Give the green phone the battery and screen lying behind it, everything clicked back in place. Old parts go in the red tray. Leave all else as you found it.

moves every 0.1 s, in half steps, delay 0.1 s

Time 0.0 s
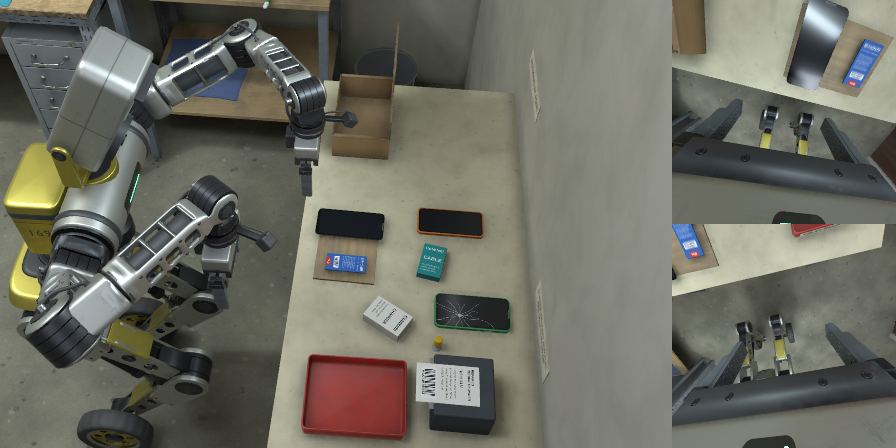C552 R452771427500600500494500400110e402730377 L486788505500600500494500400110e452751565

hold
R500496500 L500496500
R500488500e500488500 L500488500e500488500
R500478500e500476500 L500478500e500476500
R500468500e500466500 L500468500e500468500
R500460500e500462500 L500460500e500462500
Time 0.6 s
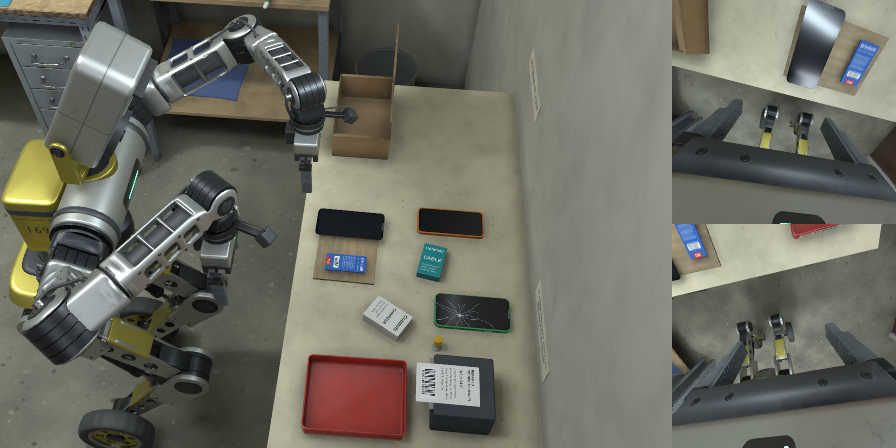C552 R452766427500600500494500400110e402725377 L486783505500600500494500400110e452746565

R500450500e500458502 L500452500e500456498
R500452500e500458502 L500452500e500456498
R500458500e500460500 L500458500e500458500
R500462500e500460500 L500460500e500460500
R500462500e500460500 L500460500e500460500
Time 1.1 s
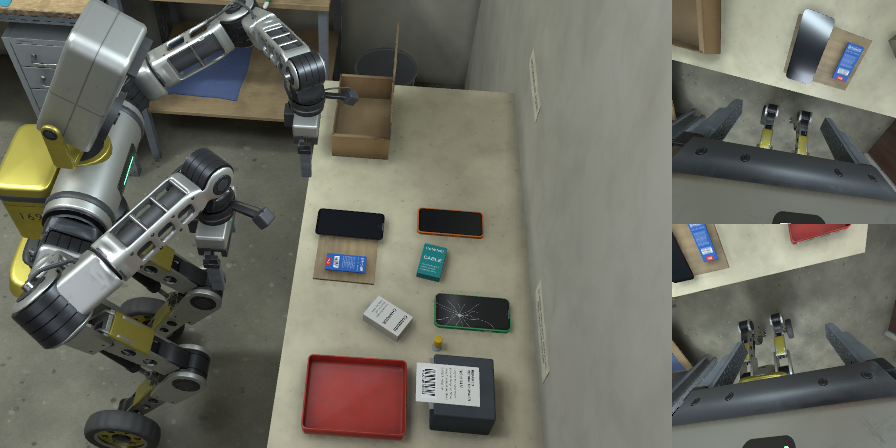C552 R452754427500600500494500400110e402714378 L486770505500600500494500400110e452734565

R500458500e500460500 L500458500e500460500
R500460500e500460500 L500462500e500460500
R500462500e500460500 L500462500e500460500
R500460500e500460500 L500460500e500460500
R500462500e500460500 L500460500e500462500
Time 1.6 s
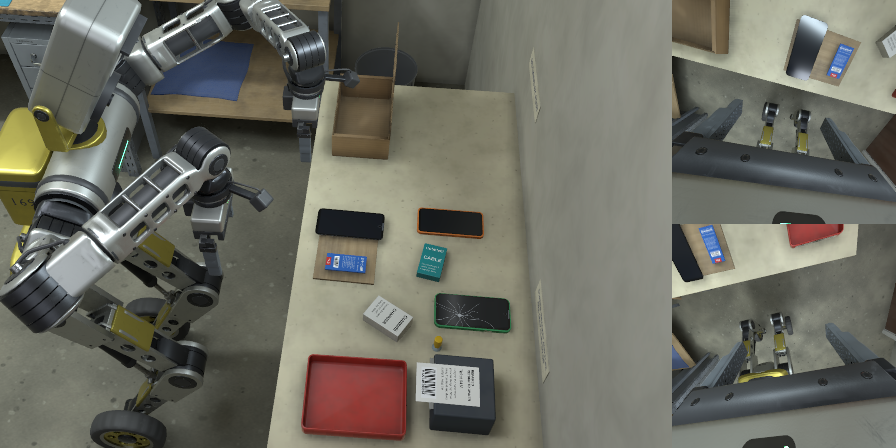C552 R452742427500600500494500400110e402703378 L486759505500600500494500400110e452723565

R500462500e500460500 L500462500e500462500
R500460500e500460500 L500462500e500460500
R500460500e500460500 L500462500e500460500
R500462500e500460500 L500460500e500460500
R500460500e500460500 L500458500e500460500
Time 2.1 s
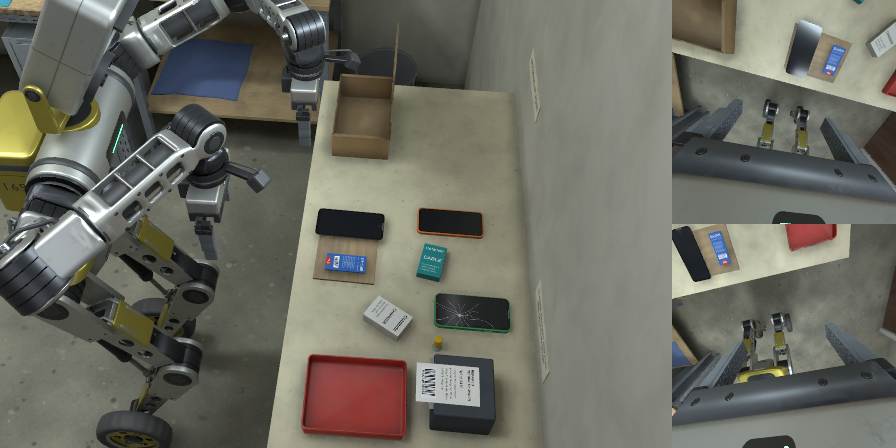C552 R452733427500600500494500400110e402694378 L486749505500600500494500400110e452714565

R500460500e500460500 L500460500e500460500
R500460500e500460500 L500462500e500460500
R500466500e502462498 L500466500e500462502
R500476500e501466496 L500474500e501468504
R500488500e500480498 L500488500e500482502
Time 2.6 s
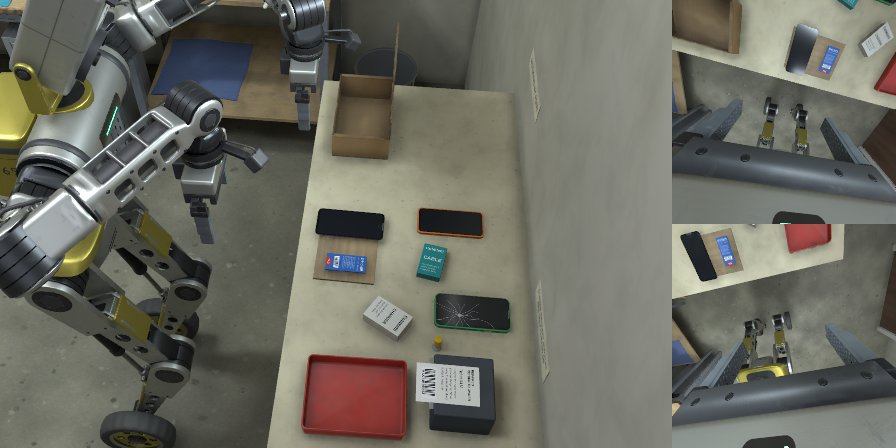C552 R452722427500600500494500400110e402681377 L486738505500600500494500400110e452702565

R500496500
hold
hold
hold
L500498500
B503500500
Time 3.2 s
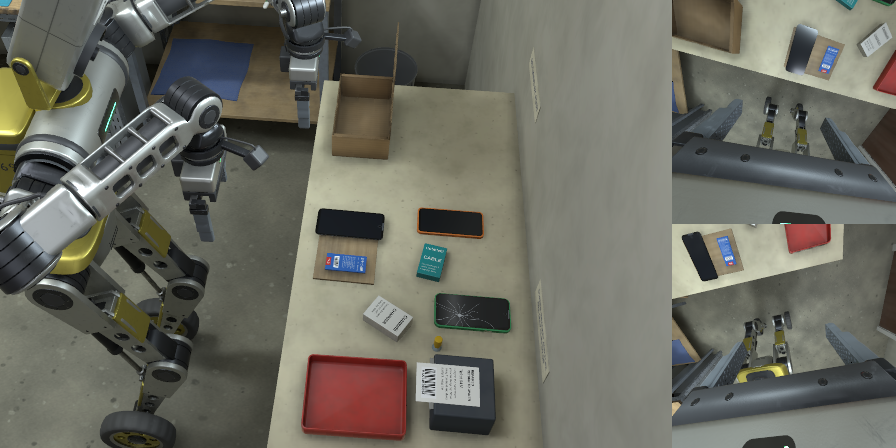C552 R452721428500600500494500400110e402680377 L486738505500600500494500400110e452701565

B514500499
B530500498
B544500498
B551500497
B552500497
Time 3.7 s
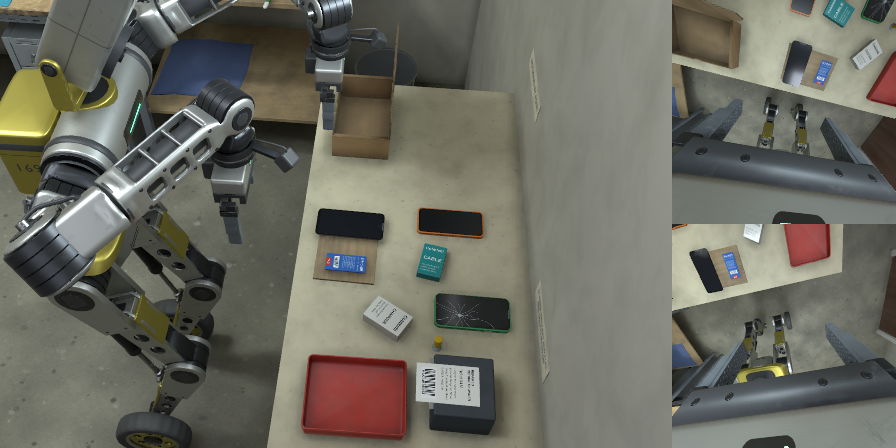C552 R470721426500600500493500400110e419680376 L504738503500600500493500400110e470701564

B547500497
B536500498
B520500499
B509500500
B512500499
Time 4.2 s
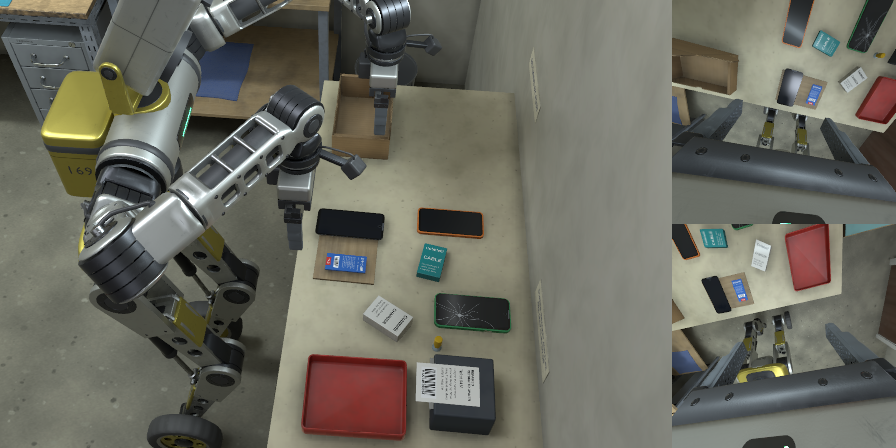C552 R486722424500600500492500400110e435680374 L521738501500600500492500400110e487701562

B527500498
B543500497
B552499496
B553499496
B548500496
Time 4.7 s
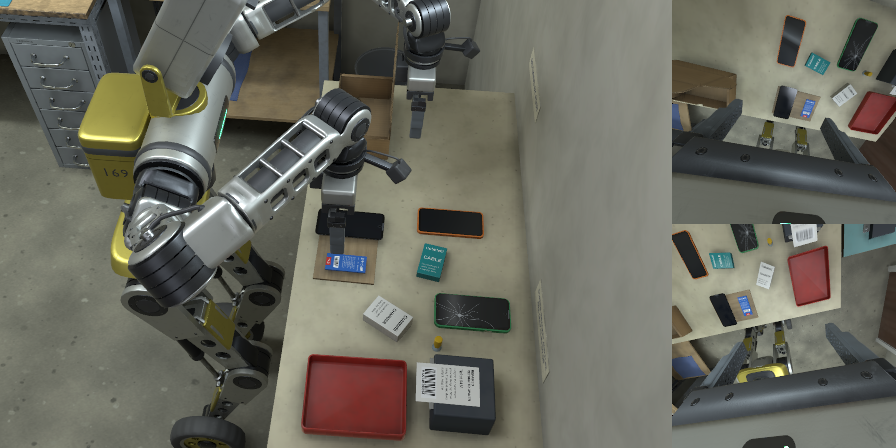C552 R508721421500600500491500400110e456680372 L544738497500600500491500400110e511701559

B537500497
B522500498
hold
hold
hold
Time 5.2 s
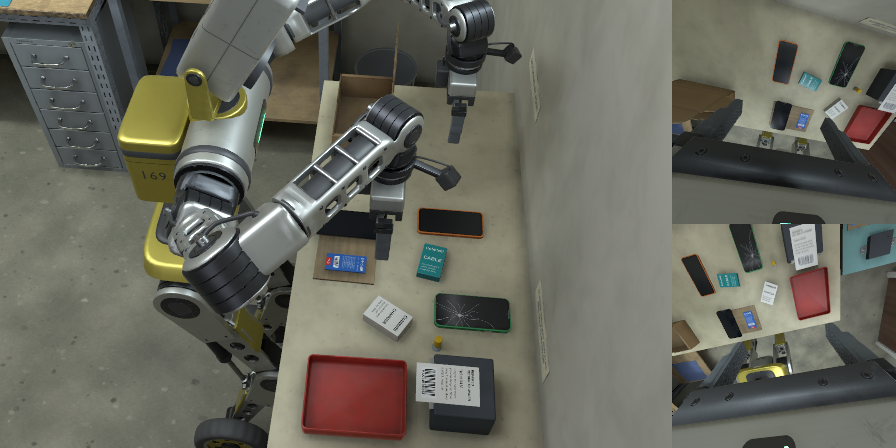C552 R518721420500600500491500400110e466680371 L554738496500600500490500400110e522701557

hold
hold
hold
hold
R510526500498510498495e515516492 L496514488498500490500
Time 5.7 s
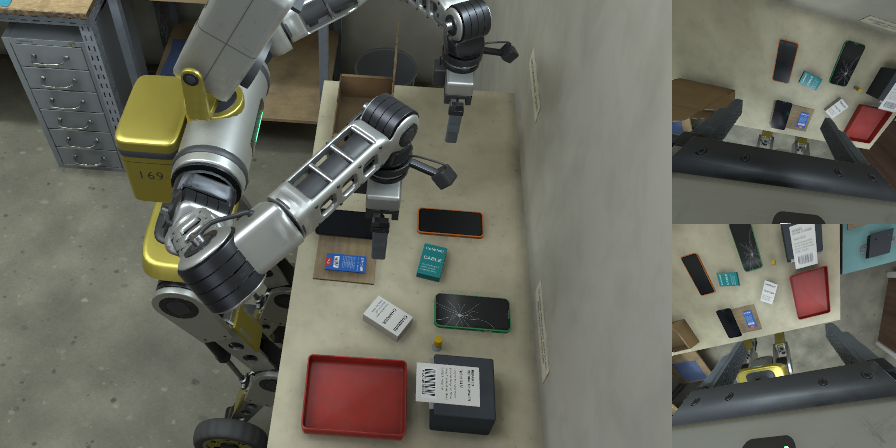C552 R517721420500600500491500400110e466680371 L554738496500600500490500400110e522701557

R524556498497522496488 L492530475498500478494
R532576499497528494500 L490540465497500470500
R534584499495532493493 L489544459496500464497
R536588500495534493500 L487544458496500462500
R538588498495536493492e539524504 L487544458496500464497
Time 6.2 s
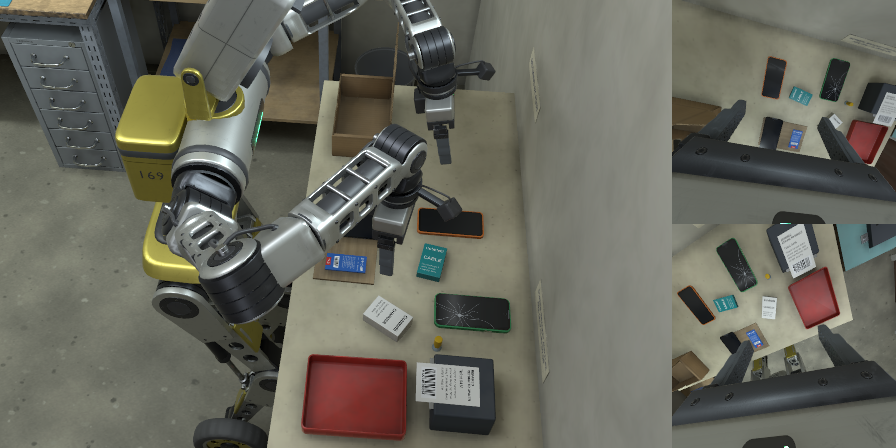C552 R526742420505600495464497407091e474685370 L551748486529596498491500400101e522702558

R536590498495536493500 L487544458496500464500
R536590498495534493493 L487542460496500464500
R536588498495534493500e546528511 L488536465495500468500
R536588498495534493493e552544508 L491528471496500476500
R538588498495534493500e551542512 L495516485498500486500
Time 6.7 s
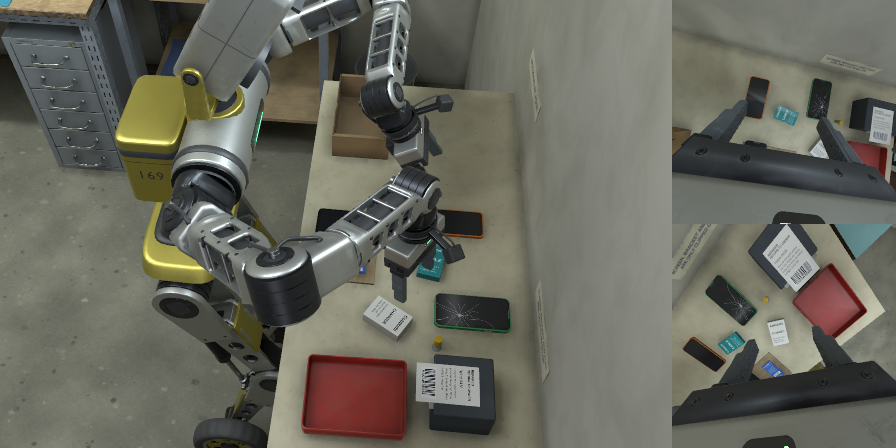C552 R535764419508599489438496422069e484691372 L548758477555584495491500400098e524703552

R538588498495534493492e550542518 L499506496499500496497
R536588500494536491500e548544521
R534588499494536491493e548556521
R534588499495534493500e544556521
R534586499497534492495
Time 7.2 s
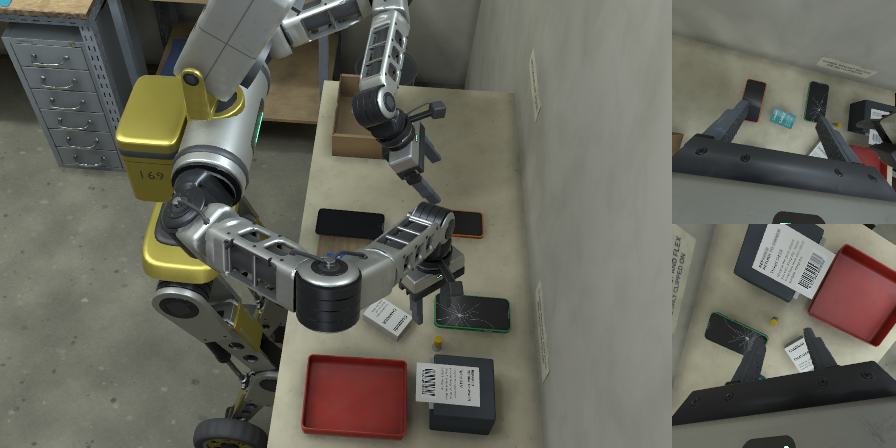C552 R545789419509598480415497447054e498704377 L548760475558581495491500400095e525704549

R530574499497530492500
R524558498497522494500
R514532498497512496500e514530510
R504510499e504516501
R500500500500500500500
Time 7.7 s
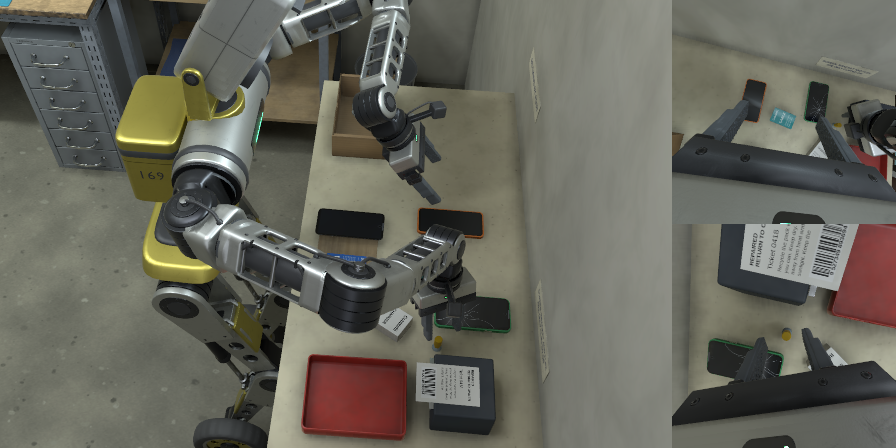C552 R552804418509597476406500466049e506716384 L548760475558581495491500400095e525704549

hold
hold
hold
R498526500
R496550501
R496558501
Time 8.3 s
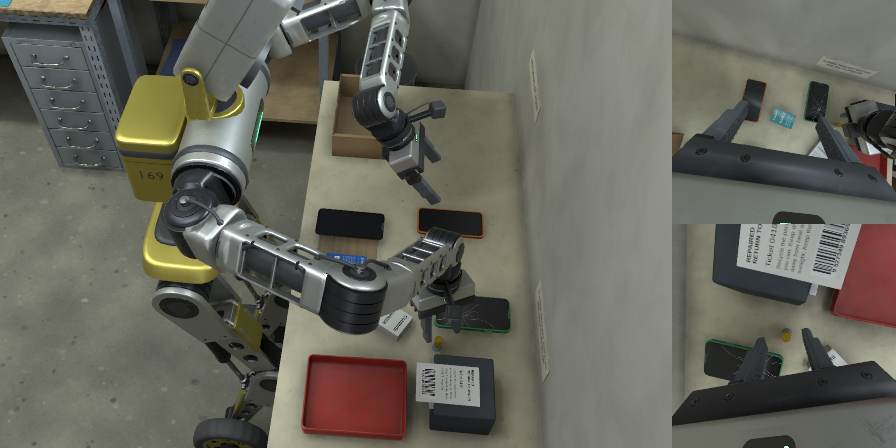C552 R551808419509597476406500466049e507717384 L548760476558582495491500400095e525704549

R498550502
R500530502e502522502
R500508500e497512494
hold
hold
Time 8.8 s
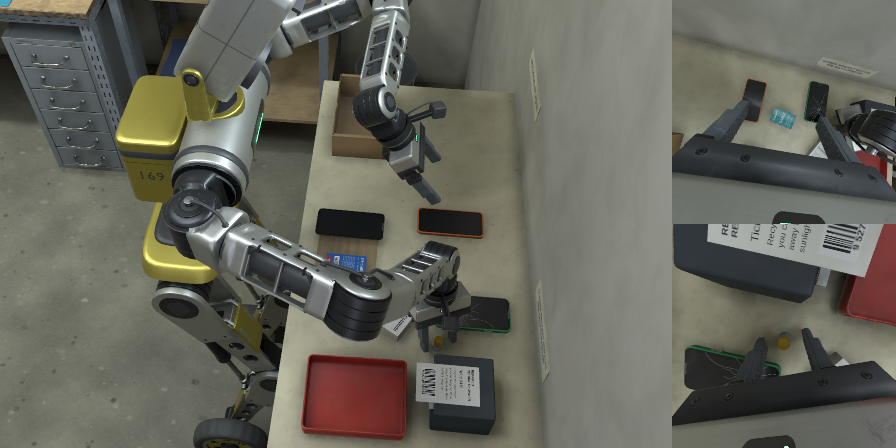C552 R551816419509597476406500466049e508724385 L548759475558581495491500400095e525704549

hold
R500500500500500500460
R500500500500500500460
R500500500500500500460
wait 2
R500500500500500500460
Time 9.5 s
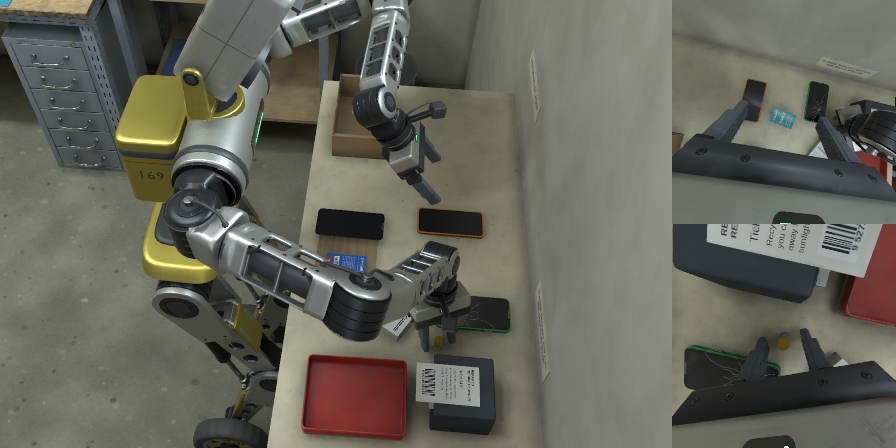C552 R551817419509597476406500466029e508724385 L548760475558582495491500400095e525704549

R500500500500500500485
hold
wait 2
R514484510500504500500 L495520481
R532472523500508500500 L489544459
R557474537500512500500 L489560443
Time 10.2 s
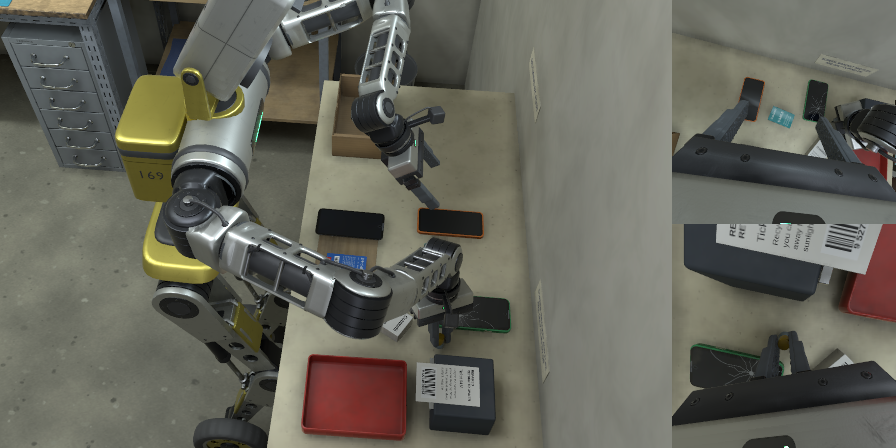C552 R554813421508597476405500469015e509723387 L547764471558582495491500400095e526706544

R570482547500518500500 L489568435
R578484554500520500500 L493574432
R578486554500518498500 L501576433
R566488546500516498500 L514576437
R552490534500512498500 L527576441
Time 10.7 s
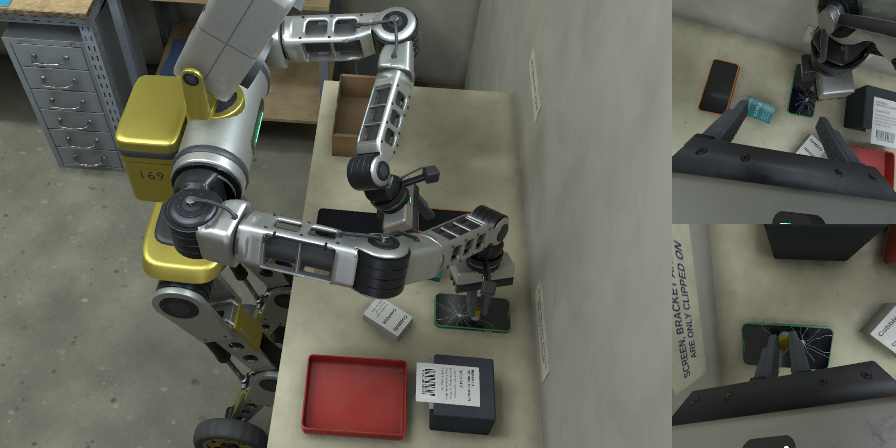C552 R574809435503597475401499485015e518729409 L547784453558582495491500400095e529718523

R529494518500506498500 L538574445
L544570448
R502500498 L542560457
L533546468
L519526483
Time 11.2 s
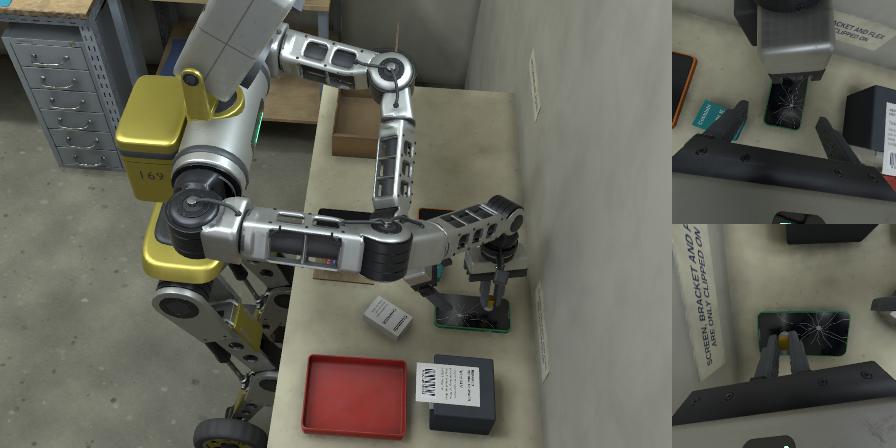C552 R577809437503597474401500488015e519731414 L557802440558582495491500400095e526731510

hold
L502498500500500498500
hold
hold
hold
L510524500
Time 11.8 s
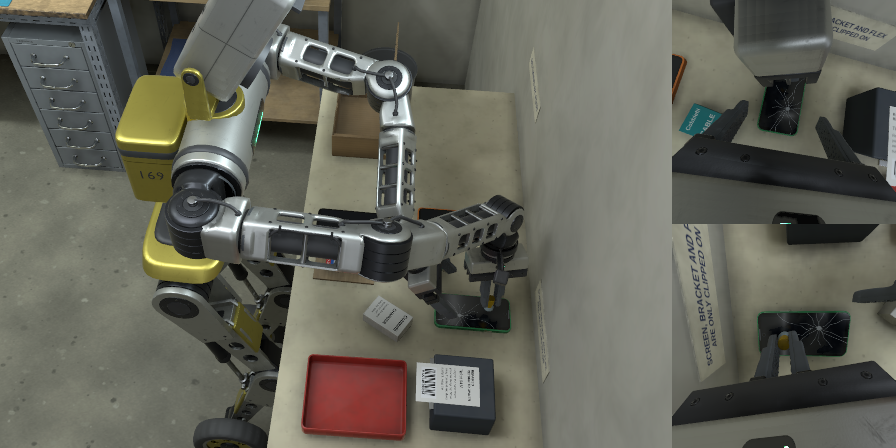C552 R577809437503597474401500488015e519731414 L558803439558581495491500400095e525732509

L520550499500502500500
L524560496
L522558496500502502500
L514548498
L506534501
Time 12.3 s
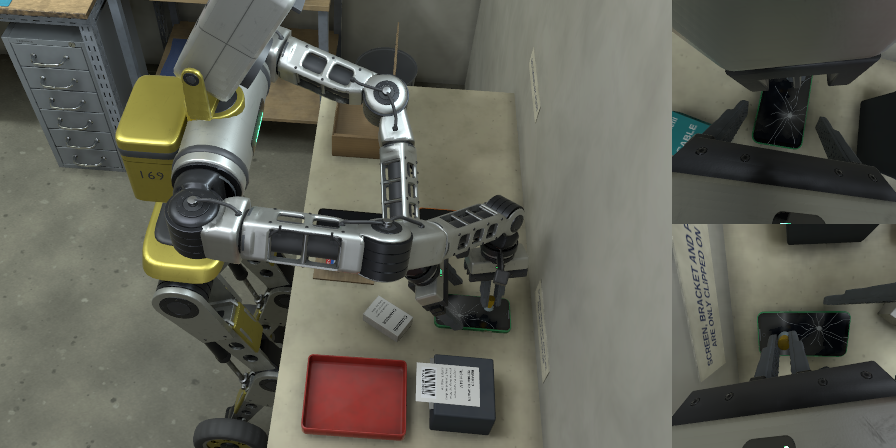C552 R577809437503597474401500488015e519731414 L563816439557582494490500401095e523741506

L500516500
hold
hold
L500500500500500500460
L500500500500500500460
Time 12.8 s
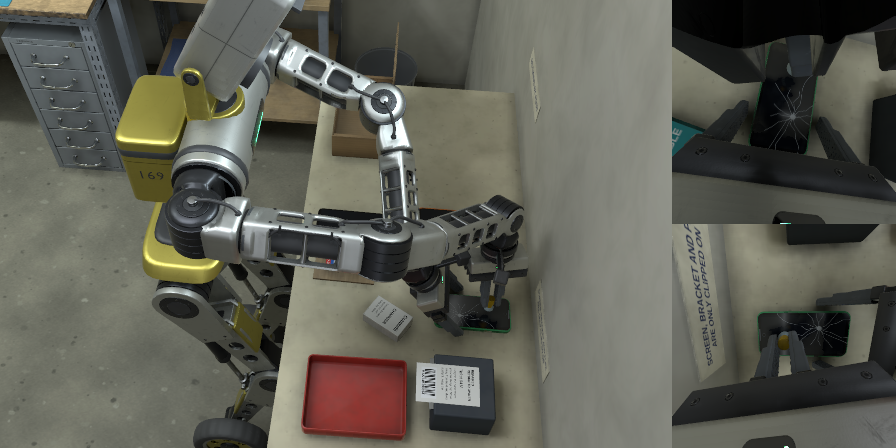C552 R577809437503597474401500488015e519731414 L564819439557582494490500401088e522742506

L500500500500500500460
L500500500500500500490
L498500500500500500490
L486500502500500500490
L474500504
L470500503
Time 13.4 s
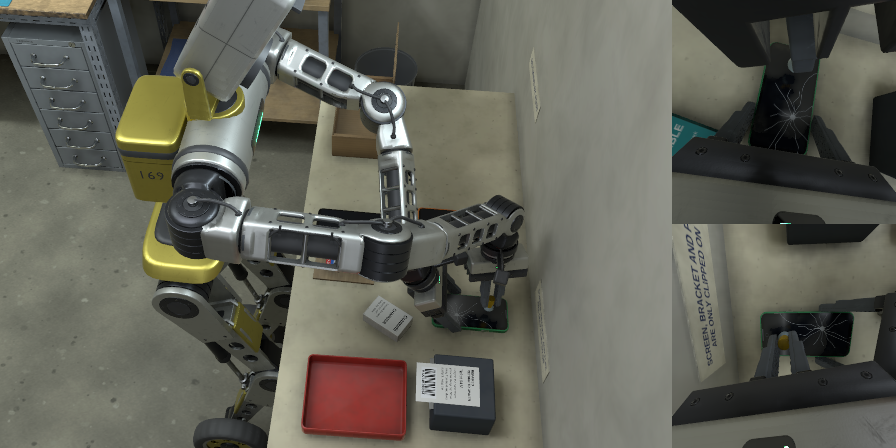C552 R577809437503597474401500488015e519731414 L562819439557582494490500401079e523742506

L472502503
L484512503
L494522501
L498528500
R502502500 L498536500
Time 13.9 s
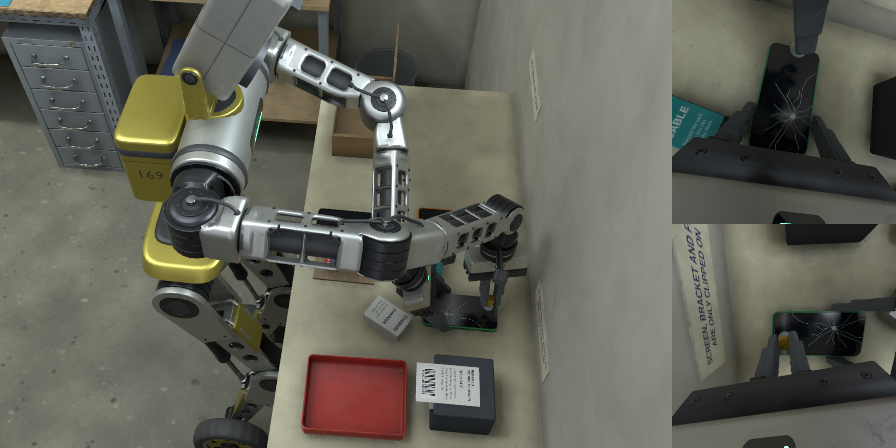C552 R577808437504597474401500488015e519731414 L557819440559581494490500401079e523742507

hold
hold
hold
R504518499498502500500
R504534499496502501500
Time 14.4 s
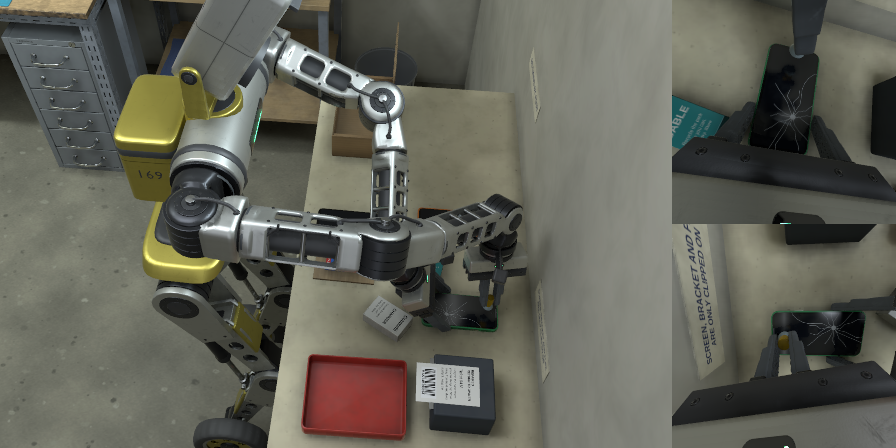C552 R577809437504596474401501489015e519732415 L557819440560580494490500401079e523742506

R504536499
R504526497
hold
hold
R502500500
R502494500
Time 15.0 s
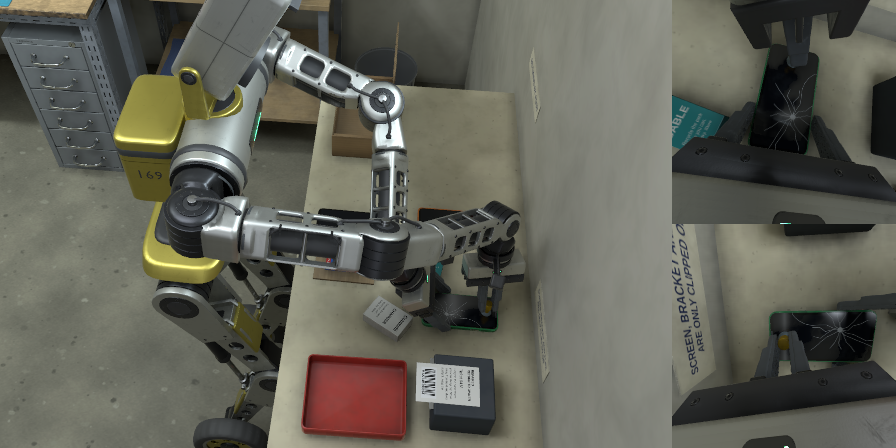C552 R577814437504596472401500489015e519735417 L557819440560580494490500401079e523742506

R502488500
R504480499
R504474497
R504478497
hold
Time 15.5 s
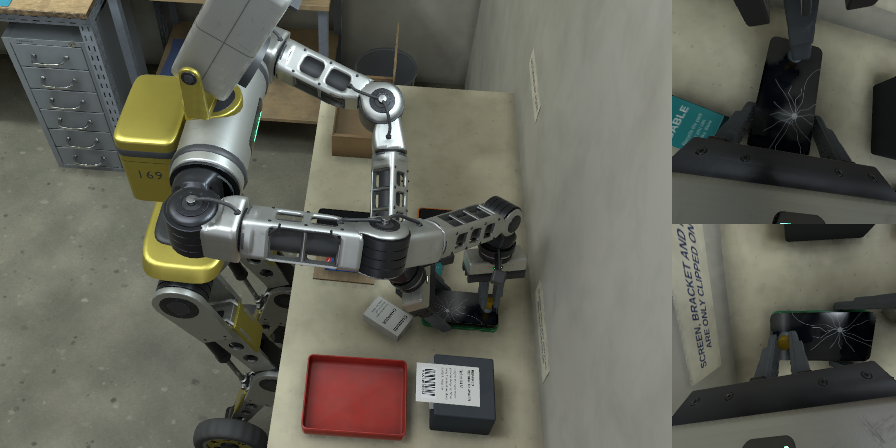C552 R577810437504596472401500489015e519732416 L557819440560580494490501401079e523742506

R502498500
hold
hold
R504504497
hold
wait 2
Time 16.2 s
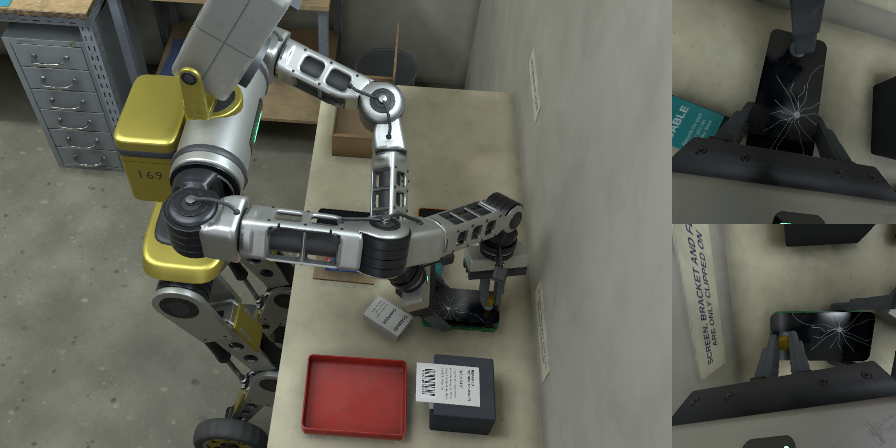C552 R577808437504596472401500489015e519731415 L557819440560580494490501401079e523742506

hold
hold
R506506497
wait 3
R526482496
R548458494
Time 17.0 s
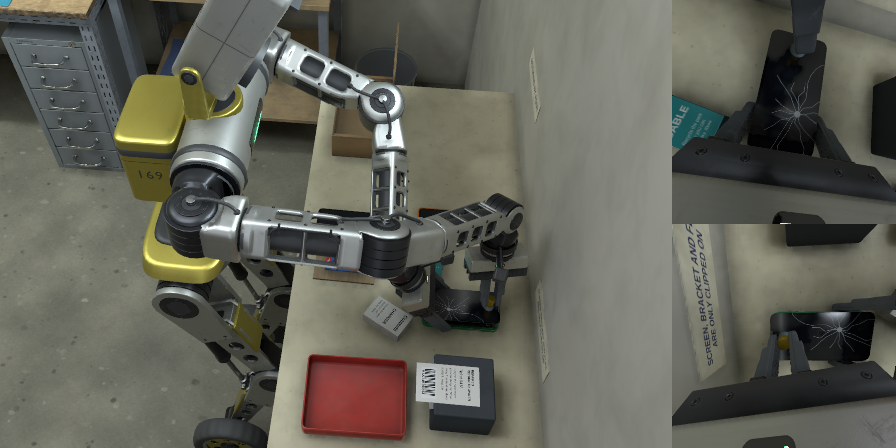C552 R578808437503596472401500488015e519731417 L557819440560580494490501401079e523742506

R539434492
R518414487
R503402483
R492400485
R487398484
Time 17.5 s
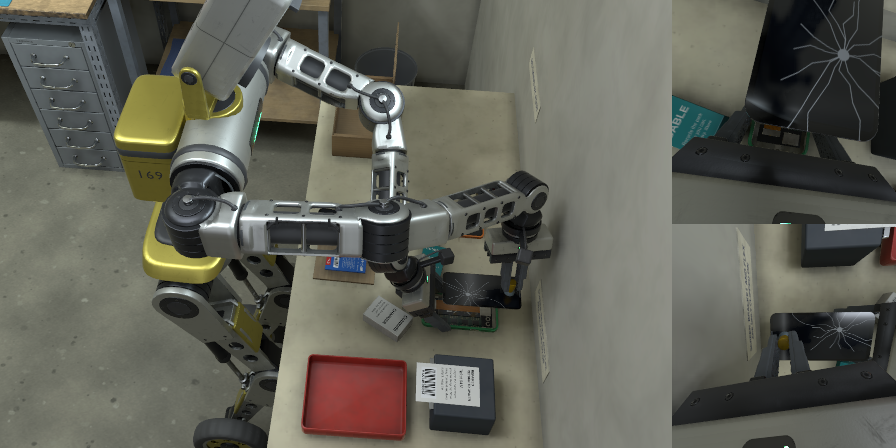C552 R584788435504596473401501489015e519723417 L557819440560580494490501401079e523742506

R485394484
R486400486
R487402484
R486406474e481444485
R484416462
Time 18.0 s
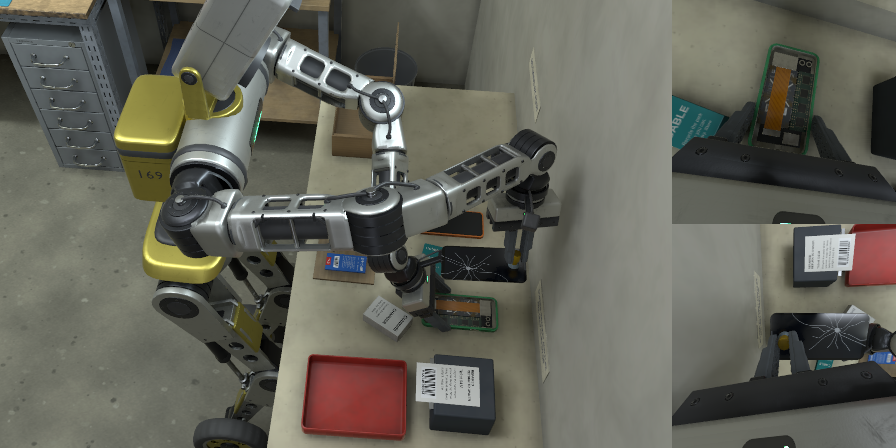C552 R579759431504596472401501488015e515707410 L557819440560580494490501401079e523742506

R479446434
R475478411
R473496397
R470502400502498502500
R457504408
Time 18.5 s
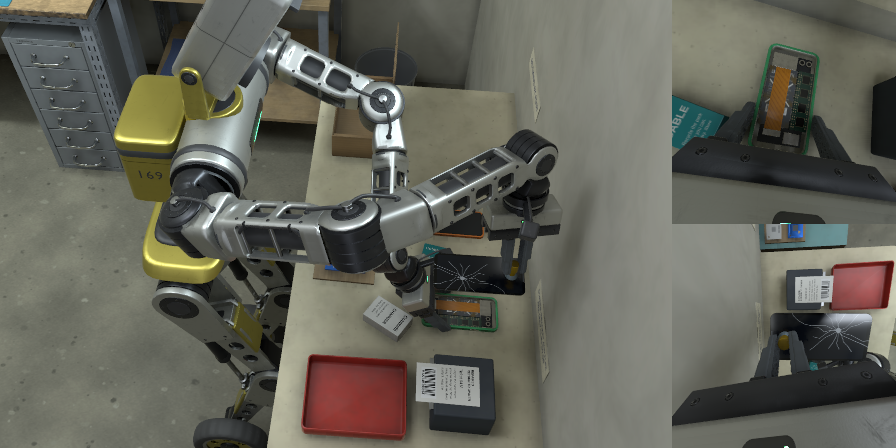C552 R572745412504596473401501488015e507698394 L557819440560580494490501401079e523742506

R440504419
R422504442500500502500
R409504462e424498429
R403502475e423500438
R402506483503500504500e424510443
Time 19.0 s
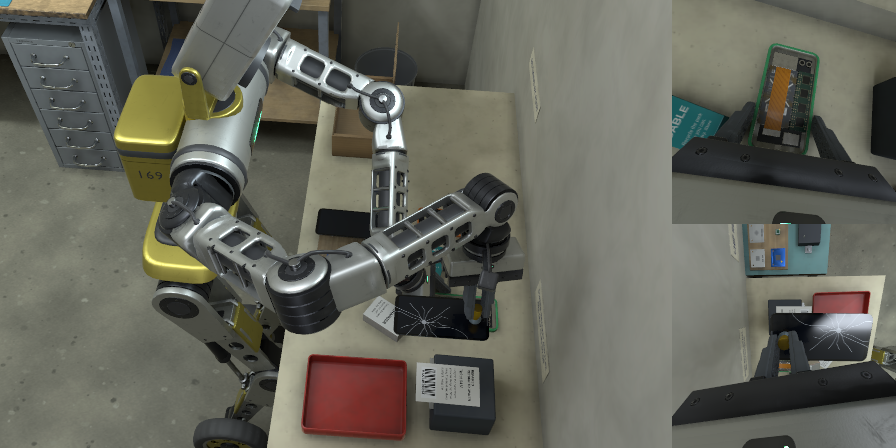C552 R553746393504596473401501487015e489698372 L557819440560580494490500401079e523742506

R411528486e433524450
R425552486e445534458
R453578485500500502500e463538470
R477600485e480540479
R488608486e490538485
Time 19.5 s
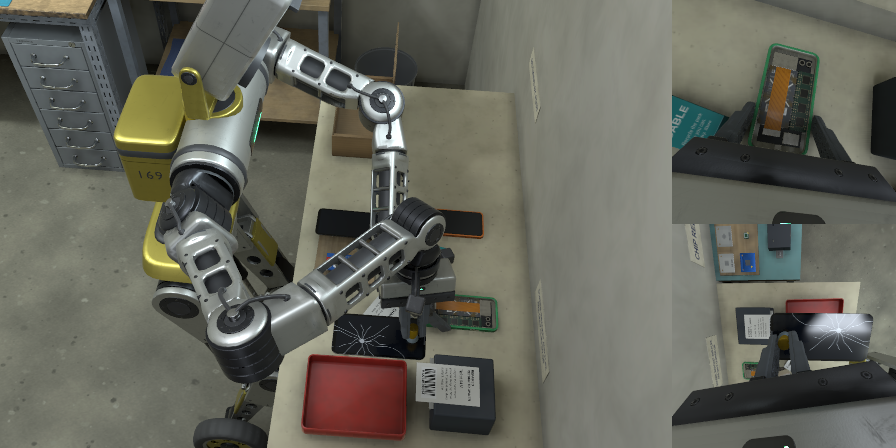C552 R530758389504597474401501487015e471707358 L557819440560580494490500401079e523742506

R490606487
R490606487
R490606485
R488606486
R488604486
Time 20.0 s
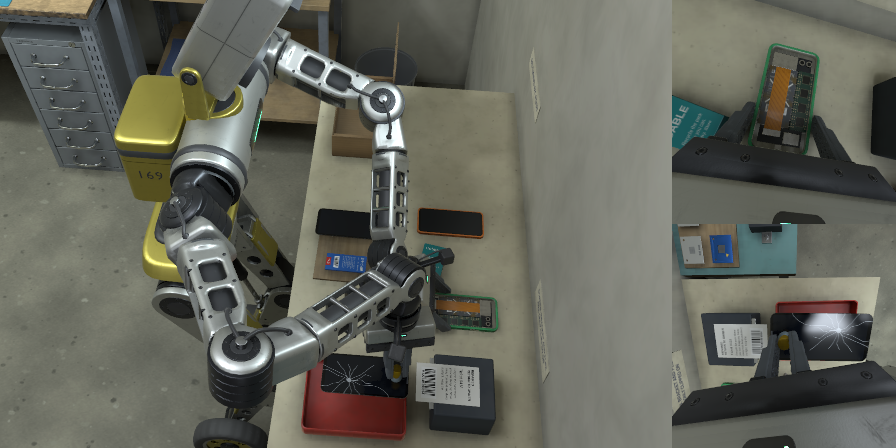C552 R526788385504597474401500487015e470718355 L557819440560580494490500401079e523742506

R490590487
R492570491e502532498
R497540494e502524500
Re500506500
R504502499
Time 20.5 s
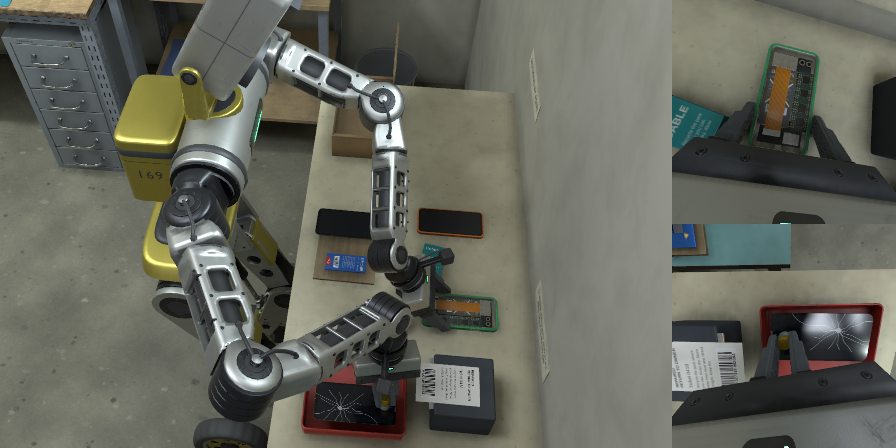C552 R523806383504597474401500487015e471724355 L557819440560580494490500401079e523742506

hold
hold
hold
hold
R504528497
R506554497500498502500
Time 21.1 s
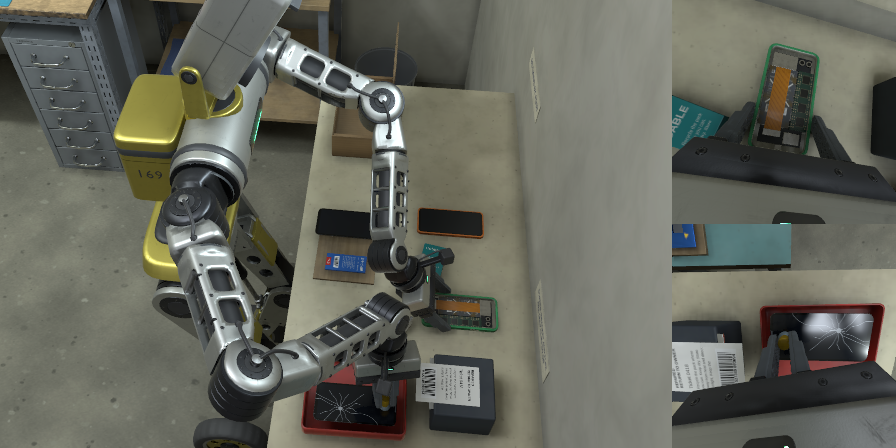C552 R523806383504597474401501487015e471724355 L557819440560580494490500401079e523742506

R503556495
R502542498500500500500e509520503
R502524498500500490500e483522493 Le496520501
R500512498503500479500
R497512496506500473500
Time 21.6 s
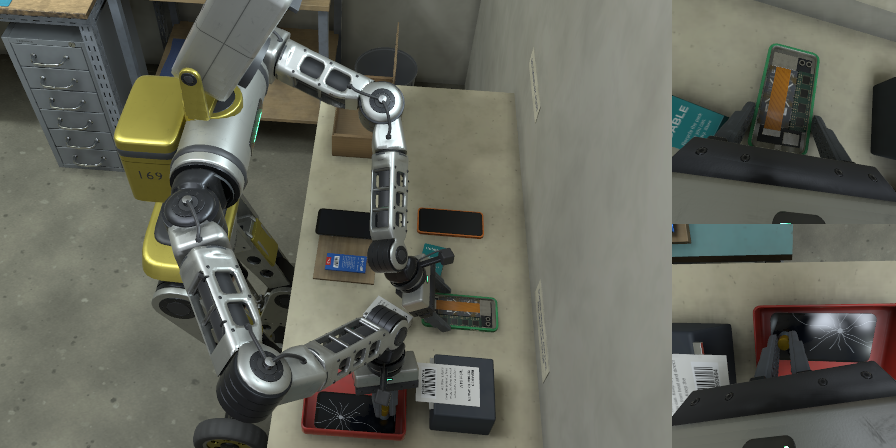C552 R523815383506596474401503486015e472728355 L557819440560580494490500400079e523742506

R497512496505500469500
R497512496505500471500
R498512498506500477500
R498512498504500487500
R500510498
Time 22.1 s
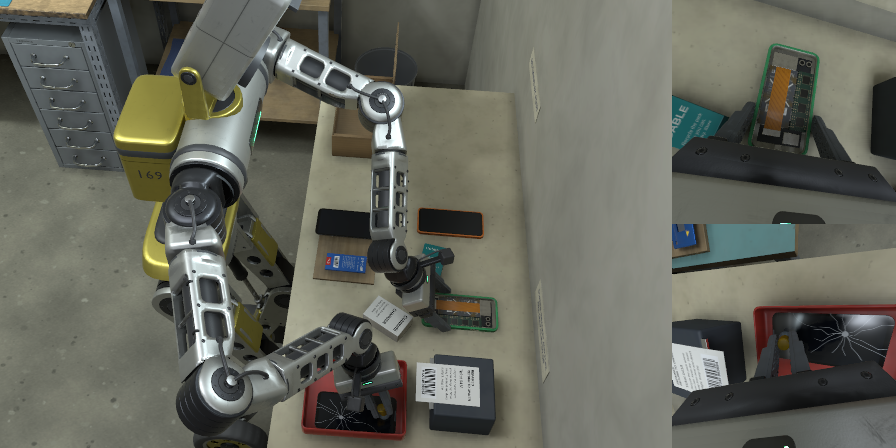C552 R522815383531592478405529486015e459730352 L557819440560580494490500400079e523742506

R500498498501500504500
R502486500500500510500
R506476499499500516500
R508478499498502525500
R508482499497500529500
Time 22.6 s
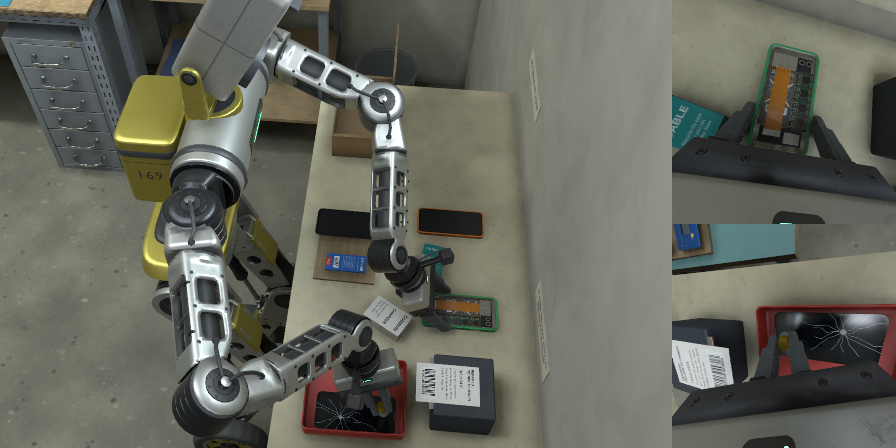C552 R522811383525594477403522486015e461729352 L557819440560580494490500400079e523742506

R508482499497500529500
R508486499496500525500
R506490499497500519500
hold
hold
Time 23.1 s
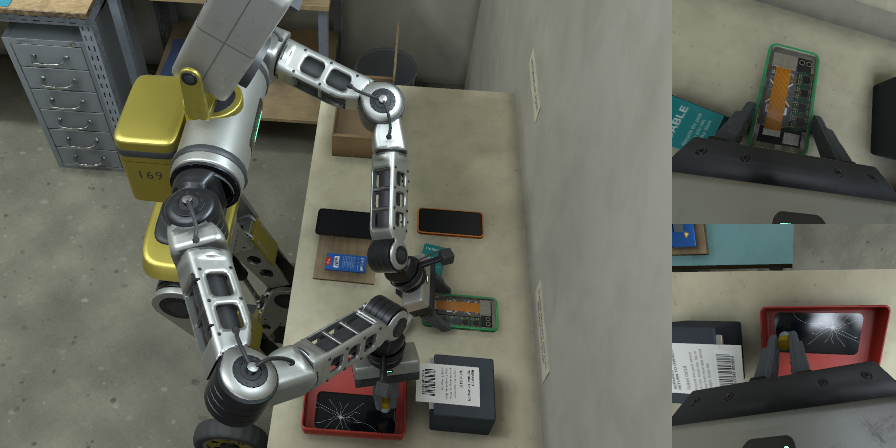C552 R523807383504596474401501486015e469727354 L557819440560580494490500400079e523742506

R502504498500500502500
hold
hold
R511476508500498500500
R521446517
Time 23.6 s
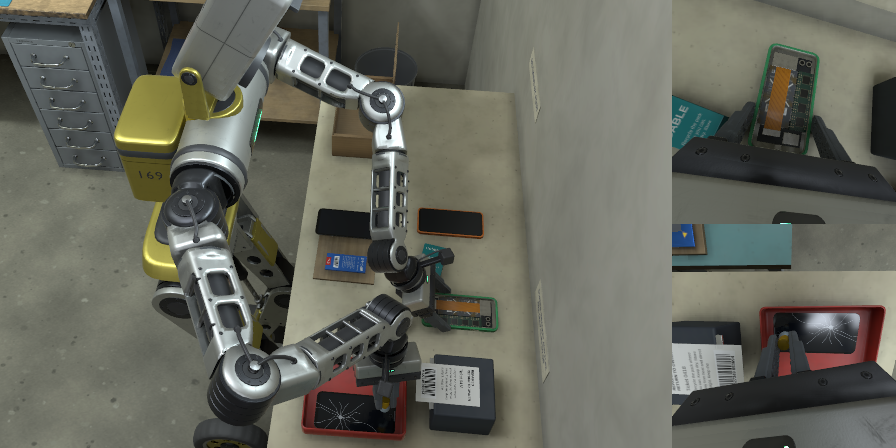C552 R523806383503597474401499486015e470727354 L557819440560580494490500400079e523742506

R526426522500496500500e515470508
R530416525500494502500
R536418533500494502500
R543428542500492500500
R558456555500488500500
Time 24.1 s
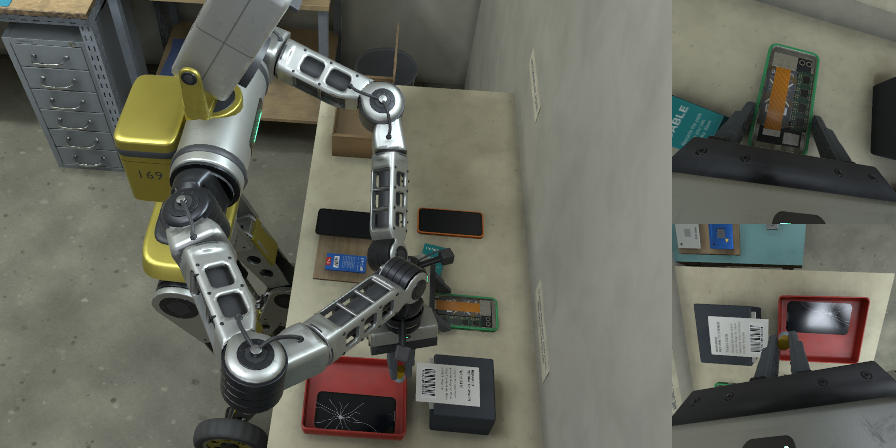C552 R531784391505597474402500481015e477718358 L557819440560580494490500400079e523742506

R570484568500486502500
R573500573500484502500
R573502573502484500500e572488559
R572504571502484498500
R574504571500484498500
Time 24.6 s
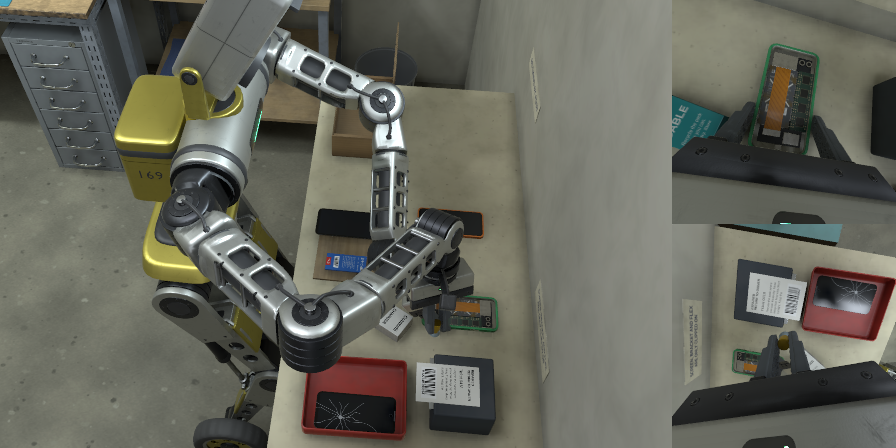C552 R548779410508597475405499467015e498715374 L557819440560580494490500400079e523742506

R573504573500482500500
R573504573502482500500
R570514570502484500500
R567528566500488498500
R555556552500492498500
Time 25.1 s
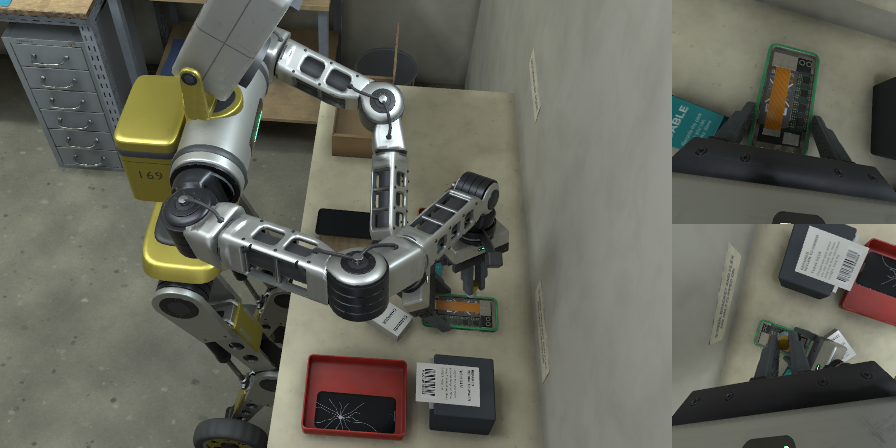C552 R567781431511597477412499453015e513718395 L557819440560580494490500400079e523742506

R540584536
R530598525
R528598522
R523584519
R519566515
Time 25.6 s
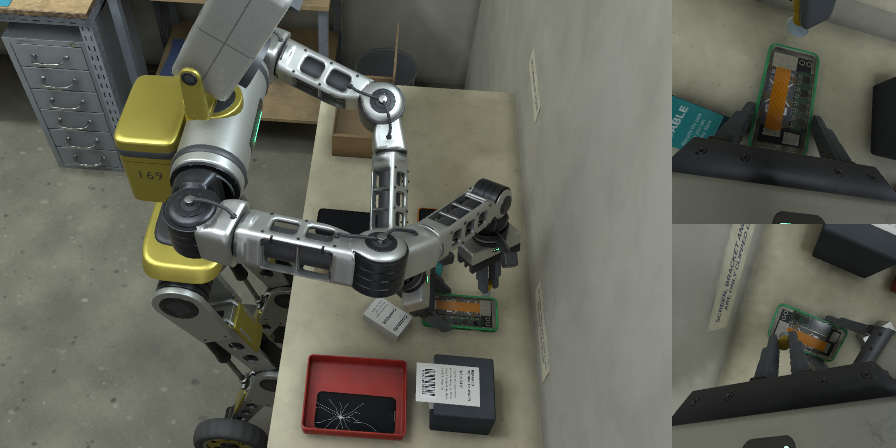C552 R576803441512597477413500451015e518732409 L557819440560580494490500400079e523742506

R511538506
R506516499
R504504497
hold
hold
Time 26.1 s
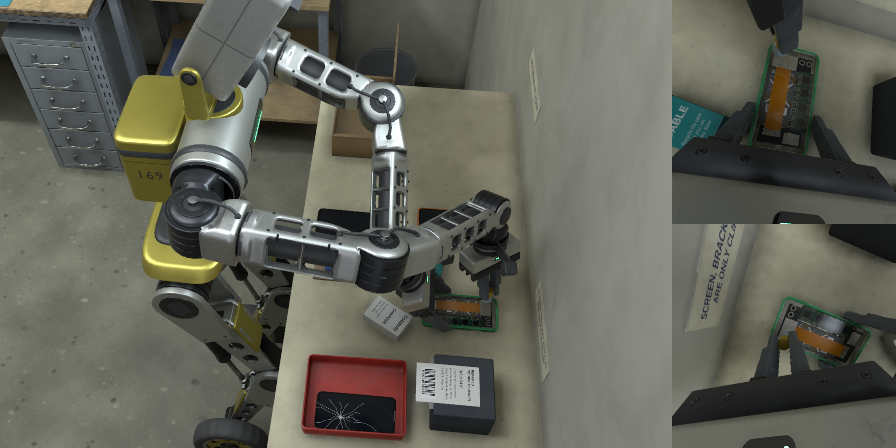C552 R578809443513596477413500451015e518735412 L557819440560580494490500400079e523742506

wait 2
R504520497498498500500
R504536497496498499500
R504536499
R504526499
R504516499
